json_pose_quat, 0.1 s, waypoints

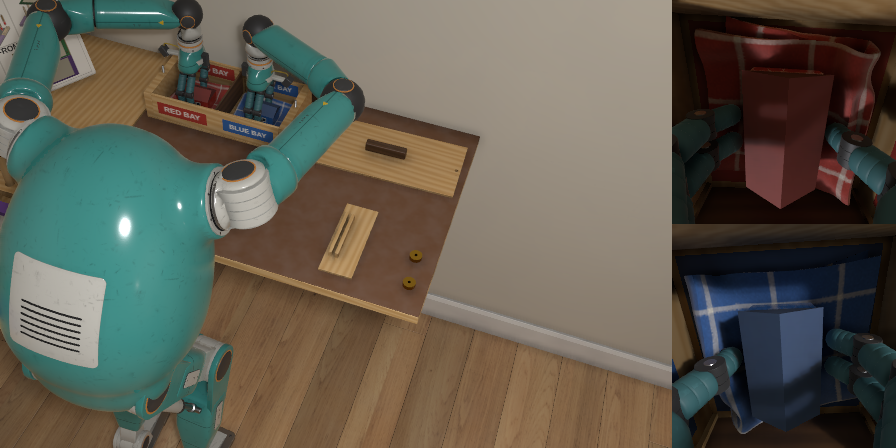R 566 -62 38, 0 0 -100, -100 0 0, 62, tips 0 -40 145, 12 39 146, -12 39 147. L 563 113 39, 0 0 -100, 100 1 0, 63, tips 0 40 146, 12 -40 147, -12 -40 147. Base. Camera -808 -679 1349, 63 19 -75, 33 -94 4
{"right": {"position": [0.566, -0.062, 0.038], "rotation": [0.001, 0.707, -0.707, 0.002], "gripper": 0.062, "thumb": [0.000, -0.040, 0.145], "index": [0.012, 0.039, 0.146], "middle": [-0.012, 0.039, 0.147]}, "left": {"position": [0.563, 0.113, 0.039], "rotation": [0.001, 0.705, 0.709, -0.002], "gripper": 0.063, "thumb": [0.000, 0.040, 0.146], "index": [0.012, -0.040, 0.147], "middle": [-0.012, -0.040, 0.147]}, "base": [0.000, 0.000, 0.000]}

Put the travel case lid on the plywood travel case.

{"right": {"position": [0.567, -0.062, 0.039], "gripper": 0.063, "thumb": [0.000, -0.041, 0.145]}, "left": {"rotation": [-0.001, 0.702, 0.712, -0.001], "gripper": 0.066, "thumb": [0.000, 0.042, 0.146], "index": [0.012, -0.042, 0.147], "middle": [-0.012, -0.042, 0.147]}}
